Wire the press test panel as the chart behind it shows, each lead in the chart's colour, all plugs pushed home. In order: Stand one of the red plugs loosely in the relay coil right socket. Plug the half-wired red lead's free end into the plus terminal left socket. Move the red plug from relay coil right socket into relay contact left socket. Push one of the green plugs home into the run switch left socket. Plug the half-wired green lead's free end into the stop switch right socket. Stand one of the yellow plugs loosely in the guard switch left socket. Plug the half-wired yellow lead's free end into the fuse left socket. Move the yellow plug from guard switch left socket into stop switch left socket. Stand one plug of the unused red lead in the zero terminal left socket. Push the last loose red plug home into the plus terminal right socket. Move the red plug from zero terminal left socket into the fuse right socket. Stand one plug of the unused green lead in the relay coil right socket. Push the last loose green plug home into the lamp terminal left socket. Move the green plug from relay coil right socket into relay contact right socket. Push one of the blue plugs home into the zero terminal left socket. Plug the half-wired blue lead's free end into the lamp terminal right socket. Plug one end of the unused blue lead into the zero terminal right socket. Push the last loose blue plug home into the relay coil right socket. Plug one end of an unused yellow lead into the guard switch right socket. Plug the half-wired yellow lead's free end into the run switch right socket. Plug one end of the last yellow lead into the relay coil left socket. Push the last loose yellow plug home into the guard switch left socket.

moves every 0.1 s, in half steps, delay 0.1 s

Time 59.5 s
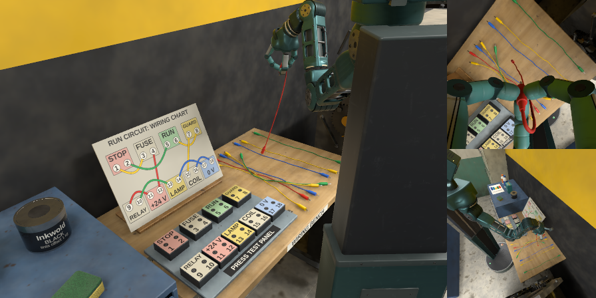C529 R546590562494596526587518453006t500488636i510506638m491505637e570593503

hold
hold
hold
hold
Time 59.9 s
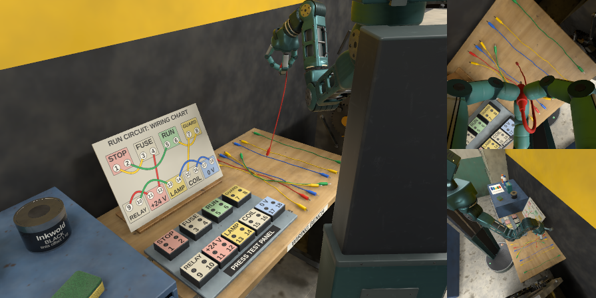C529 R546590562494596526587518453006t500488636i510506638m491505637e570593503

hold
hold
hold
hold
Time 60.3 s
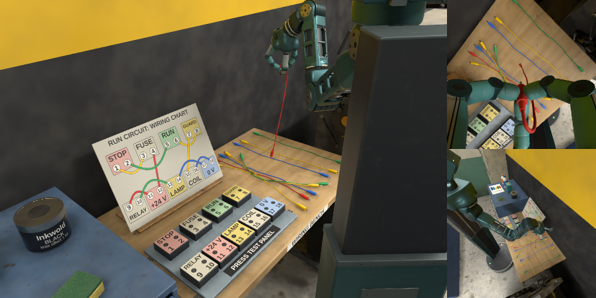C529 R546590562494596526587518453006t500488636i510506638m491505637e570593503

hold
hold
hold
hold
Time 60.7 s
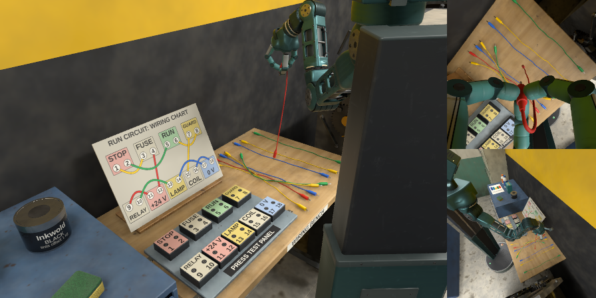C529 R546590562494596526587518453006t500488636i510506638m491505637e570593503

hold
hold
hold
hold
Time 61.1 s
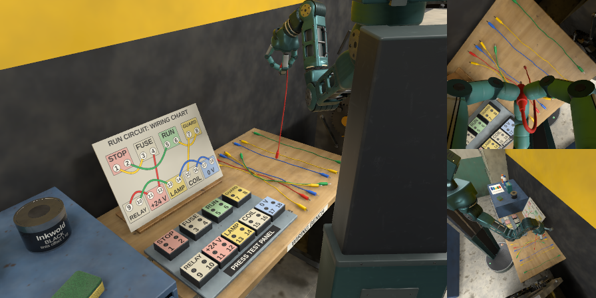C529 R546590562494596526587518453006t500488636i510506638m491505637e570593503

hold
hold
hold
hold
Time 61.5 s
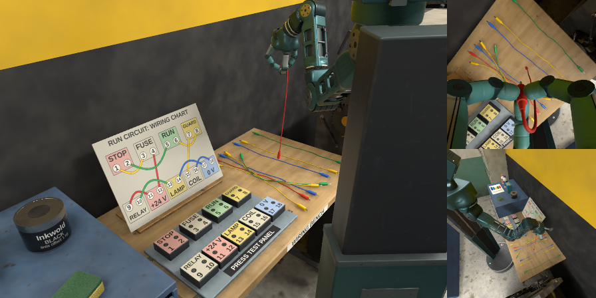C529 R546590562494596526587518453006t500488636i510506638m491505637e570593503

hold
hold
hold
hold
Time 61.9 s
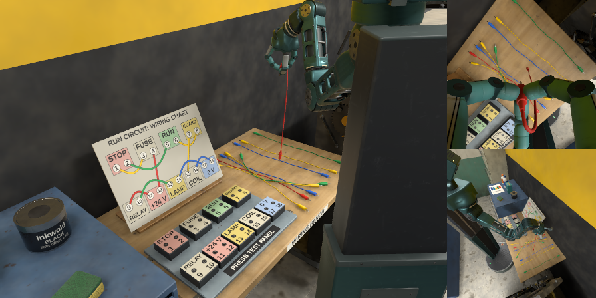C529 R546590562494596526587518453006t500488636i510506638m491505637e570593503

hold
hold
hold
hold
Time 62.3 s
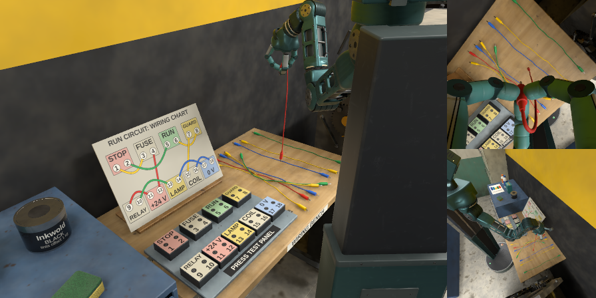C529 R546590562494596526587518453006t500488636i510506638m491505637e570593503

hold
hold
hold
hold
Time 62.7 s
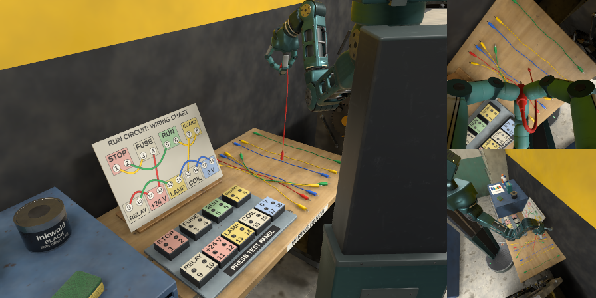C529 R546590562494596526587518453006t500488636i510506638m491505637e570593503

hold
hold
hold
hold
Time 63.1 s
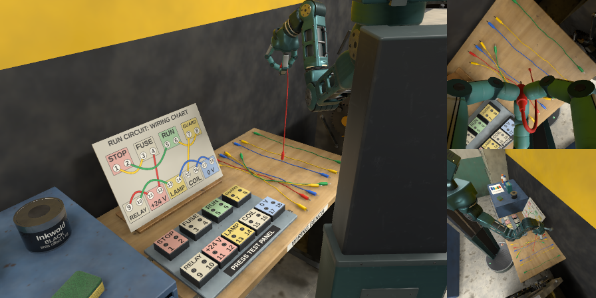C529 R546590562494596526587518453006t500488636i510506638m491505637e570593503

hold
hold
hold
hold
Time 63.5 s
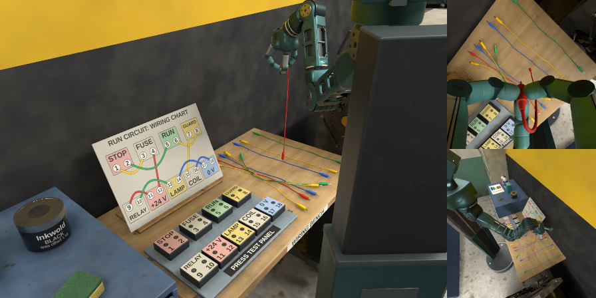C529 R546590562494596526587518453006t500488636i510506638m491505637e570593503

R508516499
R516534493502502501500
R512544476502502504500
R503546458502500504500
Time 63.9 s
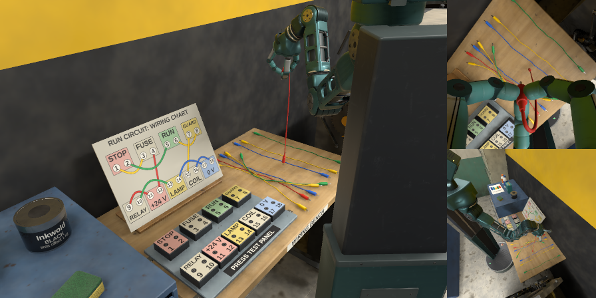C529 R549596560493596527586520453006t500488636i510506638m491505637e572599499

R488544439502490501500
R476538426500478500500
R470536421500472500500
R470536421501472498500
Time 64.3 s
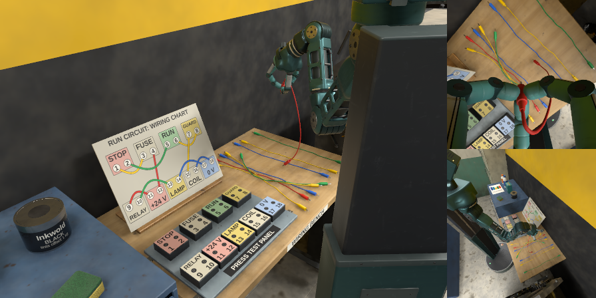C529 R544605545488596527591521465006t500488636i510506638m491505637e572609487

R472538420500474497500
R472542420498472499500
R471544422498472499500
R473546423500472497500
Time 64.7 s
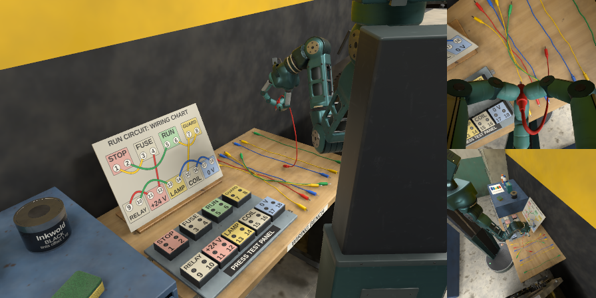C529 R538614527485596525597520485006t500488636i510506638m491505637e571617474

R473546426501472496500
R473546426500472497500
R474546424498472496500
R476546423498470493500
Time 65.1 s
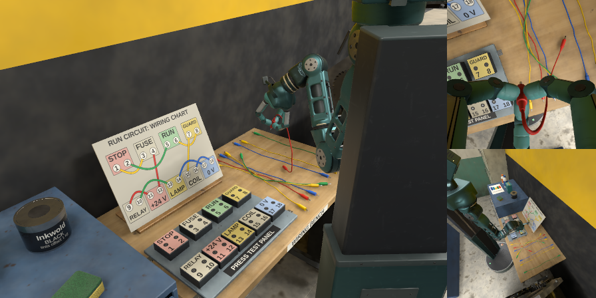C529 R532625510483596522598516506006t500488636i510506638m491505637e572623458

R474544424498468493500
R473544423496468492500
R474544422496470492500
R476542423496470492500
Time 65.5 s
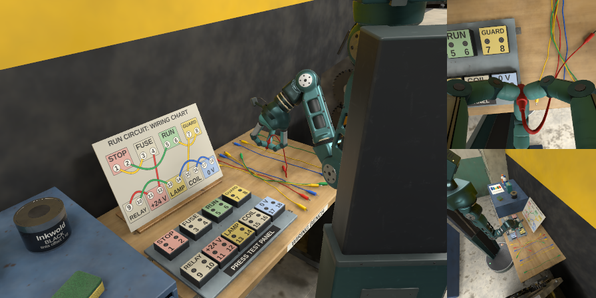C529 R528633495484597517596511527006t500488636i510506638m491505637e573625448

R476542423495468491500
R474544424493466489500
R473548426493464486500
R475552430492464488500
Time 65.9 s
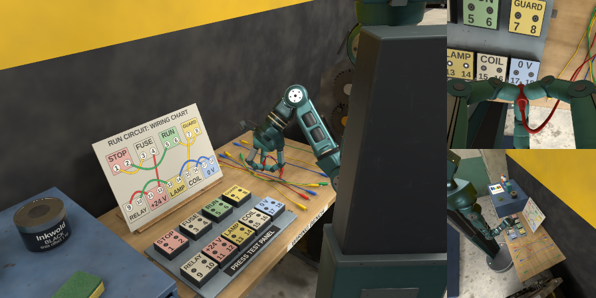C529 R522643477489599510587505549006t500488636i510506638m491505637e576626439

R482564446492466488500
R488576464492468488500
R494574482492474491500
R498566496494482495500
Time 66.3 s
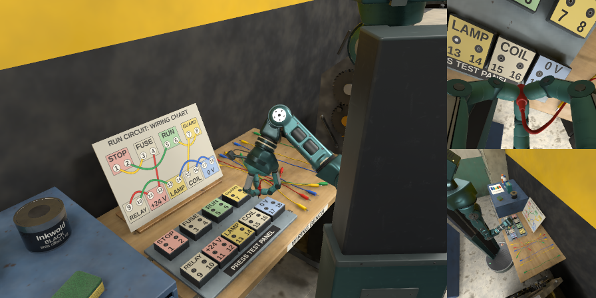C529 R519660466498600502570500571006t500488636i510506638m491505637e578626436

R499554502495490496500
R499542502497496497500
R500522500
R500506500500500500500
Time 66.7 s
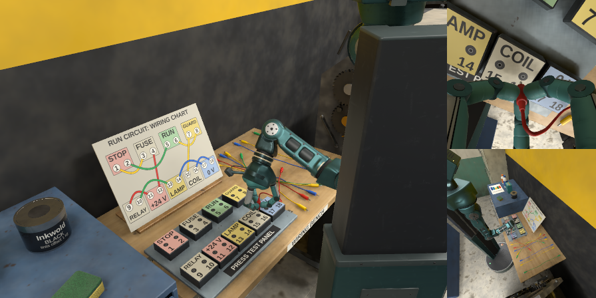C529 R519669466500600500567500574006t500488636i510506638m491505637e578626436

hold
hold
R499506504
R495512509
R498512506
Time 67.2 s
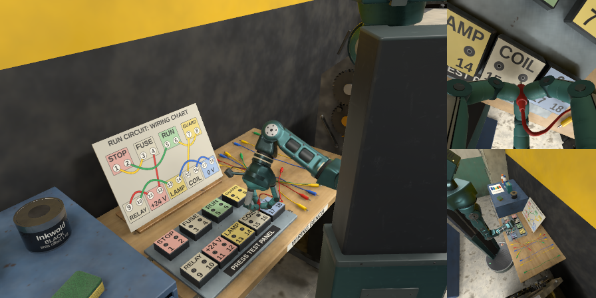C529 R519670467500600500567500574006t500488636i510506638m491505637e578626437

R502510501
R504508498
R504508498
R501508498
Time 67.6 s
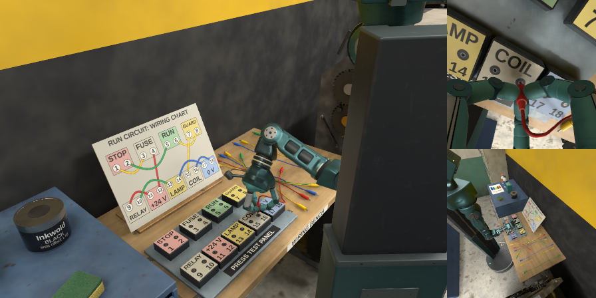C529 R519672467500600500567500574006t500488636i510506638m491505637e578626436

R499506502
R499504502
hold
hold
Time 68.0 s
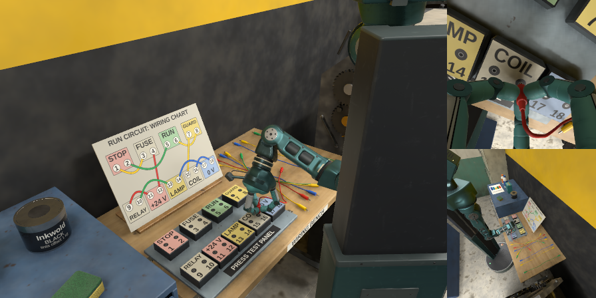C529 R519673467500600500567500574006t500488636i510506638m491505637e578626436

R499508502
R499512502
R497512500
R499512502
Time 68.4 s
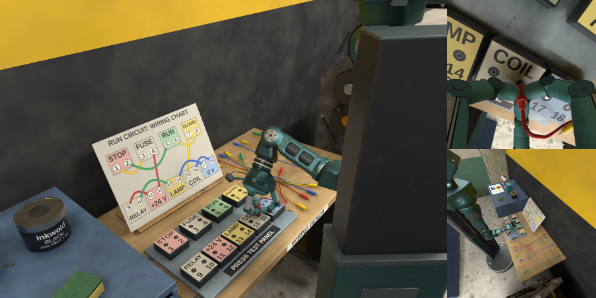C529 R519674467500600500567500574006t500488636i510506638m491505637e578626436

hold
hold
R499506502t500518485i474485474m525485475
R497502500t500507496i489494493m510494493
R497498500t500499500i499500500m501500500
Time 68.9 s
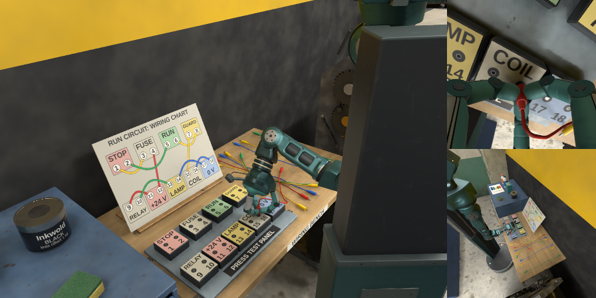C529 R519675467500600500567500574006t500488636i510506638m491505637e578626436

R499490502t500498500i501500500m499500500
R500470500502502501500i502501500m499501500
R500446500505504504500t500501499i499500499m501500499
R502422501509510505500t500498499i502501499m498501499
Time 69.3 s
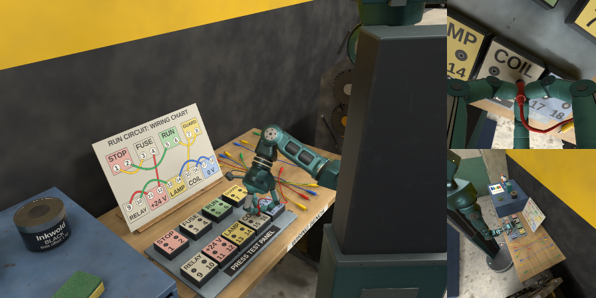C529 R519670467499600501568500574010t500486637i512507638m489506638e579626436

R506406508515518504500t500492500i507504499m492504499
R516414537519524505500t500494500
R531438569522526505500
R540472593522526502500i502501500m498501500
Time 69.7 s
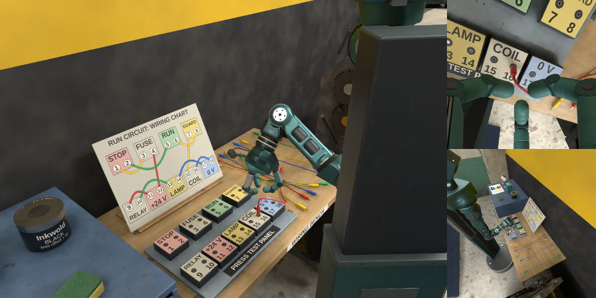C529 R521652473496599513577495563023t500480636i517510637m483510637e578626437

R544502604520524498500
R544520607517522496500i500500499
R543530605517522496500
R544538604517522496500
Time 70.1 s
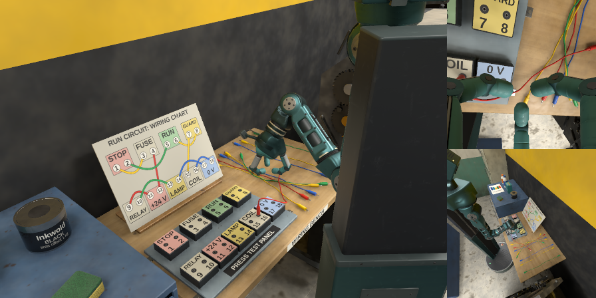C529 R530652496500596527587487547024t500480636i518510637m482510637e576626440

R544542601517522496500
R542546600518520497500
R542550600518520497500
R542548597517520496500
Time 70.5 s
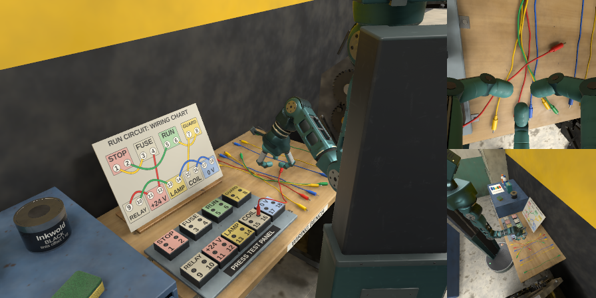C529 R540661519507592538593481530024t500480636i518510636m482510637e575625445

R539546591517520496500
R530540577515516497500
R524532559513512497500
R513518531507506498500
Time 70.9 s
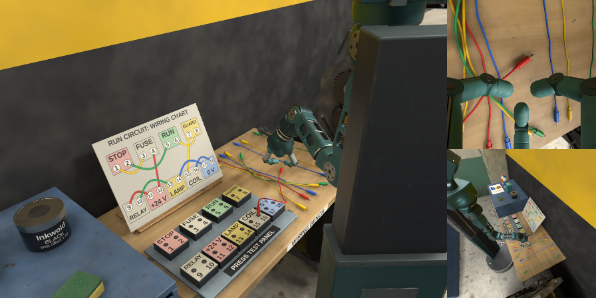C529 R548670537515588546596476515024t500480636i518510636m482510637e574625451

R504506511
hold
hold
hold
hold
